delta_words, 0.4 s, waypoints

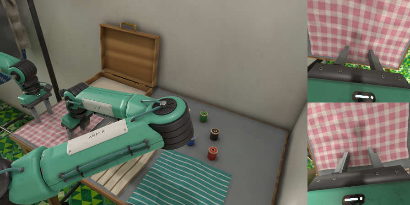R -299 657 668, -26 95 16, 52 -1 86, 51. L -460 656 764, 13 99 -7, -51 0 -86, 51. Base. Camera 676, 0 61 79, 100 0 0

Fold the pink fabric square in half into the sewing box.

R left 1 down 4 near 1 tipaway 0 L down 4 B500500500
